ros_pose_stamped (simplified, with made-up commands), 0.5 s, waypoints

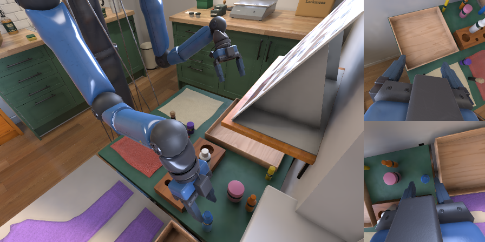R 675 -282 128, 38 0 -93, 0 -100 0, 50. L 480 245 184, 56 -32 -76, -50 -87 0, 94. Base. Camera 781 -453 608, -49 55 -68, 79 61 -7
right_pose: {position: {x: 0.6753, y: -0.2822, z: 0.1279}, orientation: {x: -0.982, y: -0.001, z: -0.191, w: 0.002}}
right_gripper: {position: 0.0500}
left_pose: {position: {x: 0.4799, y: 0.2448, z: 0.1837}, orientation: {x: 0.907, y: -0.244, z: 0.332, w: 0.088}}
left_gripper: {position: 0.0940}
base: {forward: 0.0000, left: 0.0000, turn_left: 0.000}

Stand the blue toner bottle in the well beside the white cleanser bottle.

right_pose: {position: {x: 0.6850, y: -0.2821, z: 0.0740}, orientation: {x: -0.982, y: -0.001, z: -0.191, w: 0.002}}
left_pose: {position: {x: 0.4799, y: 0.2448, z: 0.1835}, orientation: {x: 0.907, y: -0.244, z: 0.332, w: 0.088}}
